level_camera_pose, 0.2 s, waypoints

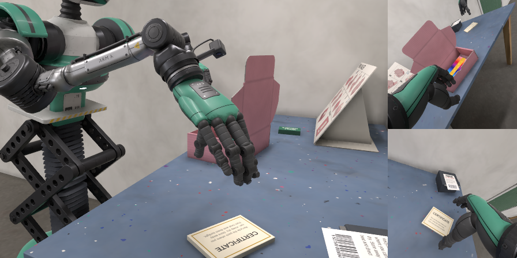R 48 174 462, 11 99 6, 62 -2 -79, 96, tips 15 -14 122, 21 108 123, 4 108 125, -13 108 121, -28 104 102. L 2 152 1071, 5 100 -8, -54 10 84, 30, tips 15 -24 125, 21 -69 126, 4 -70 125, -12 -69 121, -28 -71 109. Base. Camera 1089, 0 25 97, 100 -1 0
R512543365511599506562498421096t500500500i500500500m500500500r500500500l500500500 L500538518505600492446510584030t500500500i500500500m500500500r500500500l500500500 B500500500

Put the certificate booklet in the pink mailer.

R516551361511599505556498417096t500500501l499502499 Ll500501500
